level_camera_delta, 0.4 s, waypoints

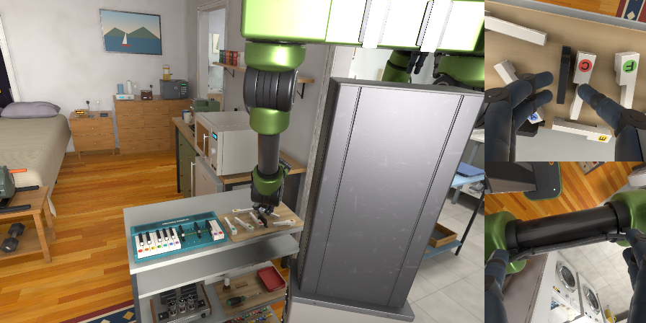R 522 30 825, 0 100 0, 15 0 99, 126, tips 0 -75 146, 12 74 147, -12 74 147. L 146 720 1119, 0 100 2, -88 1 -48, 27, tips 0 23 146, 12 -21 147, -12 -21 147. Base. Camera 1641, 2 38 92, 100 -6 0

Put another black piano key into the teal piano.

R499500499 L502514503498503500501t500500500i500500500m500500500 B500500500
